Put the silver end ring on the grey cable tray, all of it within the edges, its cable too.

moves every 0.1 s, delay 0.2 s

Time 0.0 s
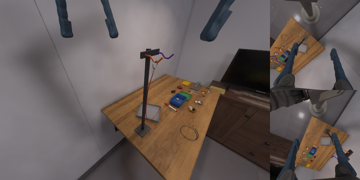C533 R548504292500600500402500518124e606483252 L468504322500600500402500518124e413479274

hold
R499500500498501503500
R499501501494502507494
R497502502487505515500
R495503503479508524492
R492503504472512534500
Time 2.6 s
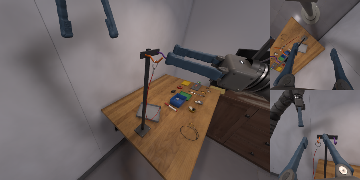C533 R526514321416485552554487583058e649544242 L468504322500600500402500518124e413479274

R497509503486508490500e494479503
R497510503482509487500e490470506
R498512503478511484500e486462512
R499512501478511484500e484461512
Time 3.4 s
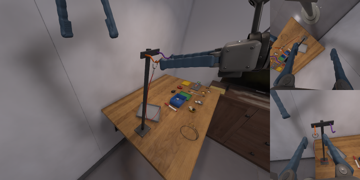C533 R525521323431531566569500572058e643524244 L468504322500600500402500518124e413479274

hold
hold
hold
R497502503
R493504507500500500495
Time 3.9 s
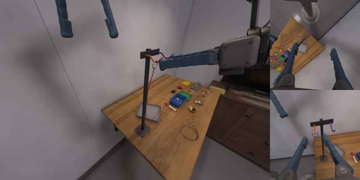C533 R525521323433534566570500571058e642521245 L468504322500600500402500518124e413479274

R487508514
R482510519500500500491
R480511521
R480510519500500500492
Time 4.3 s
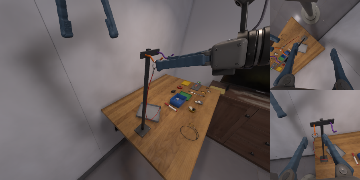C533 R523523326433534566570500571058e641519247 L468504322500600500402500518124e413479274

R485508515
R490505510
R495503505
R498501502
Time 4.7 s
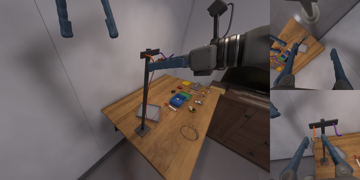C533 R517526332433535566570500571048e636514254 L468504322500600500402500518124e413479274

hold
R499500500500500500460
R500500500500500500460
R500500500500500500460
hold
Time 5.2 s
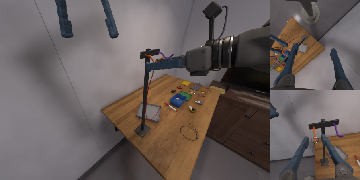C533 R516526333433534566570500571048e635514256 L468504322500600500402500518124e413479274

R500500500500500500460
R500500500500500500475
hold
hold
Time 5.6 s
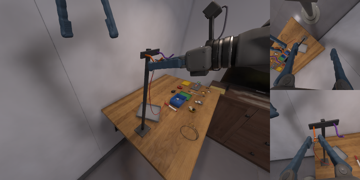C533 R516526333433534566570500571024e635514256 L468504322500600500402500518124e413479274

hold
hold
R500498500
R501497499
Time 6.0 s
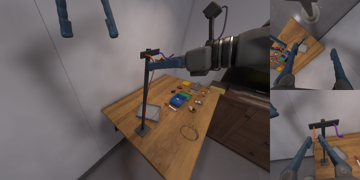C533 R516526333433534566570500571024e635514256 L468504322500600500402500518124e413479274

R503493497
R505490495e503499491
R508486492e504500488
R510484490e505502487
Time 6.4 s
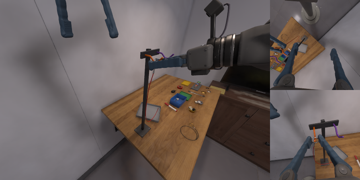C533 R516525332433534566570500571024e635514256 L468504322500600500402500518124e413479274

R513483489e507505486
R515484489
R520486491
R525489494500499500500
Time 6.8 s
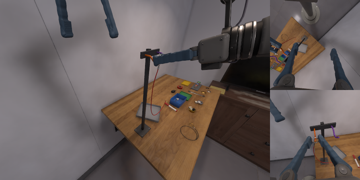C533 R520520329433534566571500571024e637514252 L468504322500600500402500518124e413479274

R532496502500499499500
R538502511499498499500
R542510521498497498500
R544515530497495497500
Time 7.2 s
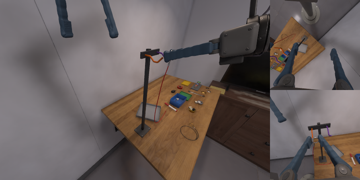C533 R528517328433535566570500571024e641520247 L468504322500600500402500518124e413479274

R542520537497494496500
R538523543496494495500e502512511
R528527548496493495500e496503520
R518530553496492494500
